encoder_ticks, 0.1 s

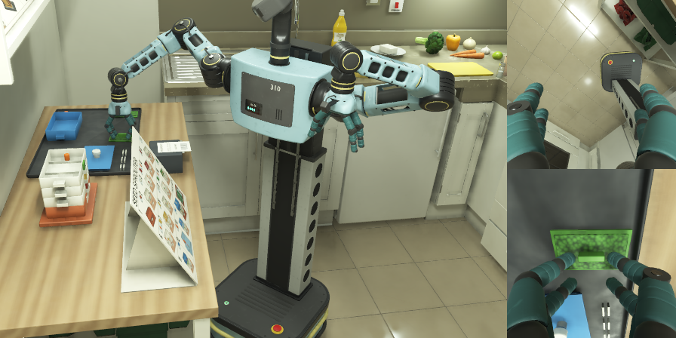R joints 66 128 -98 103 -73 57 21, 179 -607 32, 10 7 -99, -60 80 0, 37, tips 19 -27 131, 19 27 131, -19 27 131, -19 -27 131. L joints 33 109 8 132 -47 107 -50, 259 309 325, 0 0 -100, -8 -100 0, 112, tips 19 66 131, 19 -66 131, -19 -66 131, -19 66 131. Torso joints 703. Base. Camera 1446 802 927, -74 -46 -49, -55 83 4
2795,3500,933,3219,1215,2702,2287,37,19,-27,131,19,27,131,-19,27,131,-19,-27,131,2428,3293,2138,3551,1508,3271,1475,112,19,66,131,19,-66,131,-19,-66,131,-19,66,131,703,0,0,2048

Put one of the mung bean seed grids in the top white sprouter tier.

2795,3500,933,3220,1214,2701,2287,28,19,-22,131,19,22,131,-19,22,131,-19,-22,131,2428,3293,2138,3551,1508,3271,1475,112,19,66,131,19,-66,131,-19,-66,131,-19,66,131,703,0,0,2048
